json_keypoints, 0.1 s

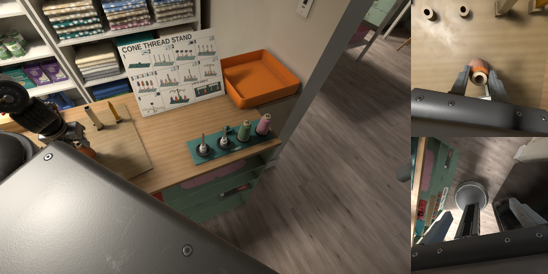R 362 -221 1269, 0 0 -100, 0 -100 0, 110. L 223 615 951, 16 13 -98, 65 -76 0, 36. Base. Head 29 54. Camera 114 36 1525, 51 29 -81, 49 -87 0
{"right": {"points": [362.0, -221.6, 1389.0, 362.1, -156.4, 1269.1, 362.1, -286.4, 1268.9]}, "left": {"points": [204.3, 599.7, 1068.5, 241.6, 594.2, 951.1, 204.8, 636.7, 950.9]}, "base": [0.0, 0.0, 0.000], "head": [0.511, 0.946]}

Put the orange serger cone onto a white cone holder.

{"right": {"points": [362.0, -221.7, 1389.0, 362.2, -156.5, 1269.1, 362.2, -286.5, 1268.9]}, "left": {"points": [210.6, 598.8, 1077.3, 244.7, 597.1, 960.0, 214.5, 632.0, 959.8]}, "base": [-0.1, 0.0, 0.000]}
